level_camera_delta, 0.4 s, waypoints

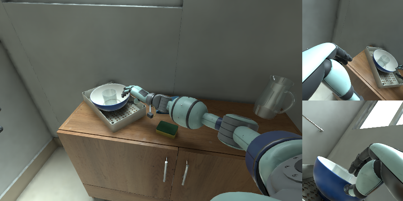R -124 484 666, -65 64 40, -54 -76 35, 27, tips 15 26 124, 21 68 125, 4 68 125, -13 69 122. L -369 261 275, 62 65 44, 69 -17 -70, 96, tips 15 12 123, 21 -106 124, 4 -106 125, -13 -107 122. Camera 591, 0 59 80, 100 -1 0

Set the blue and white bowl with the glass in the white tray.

R552446470500514500517t500491500i500509500m500508500r500508500 L500500500500500500500
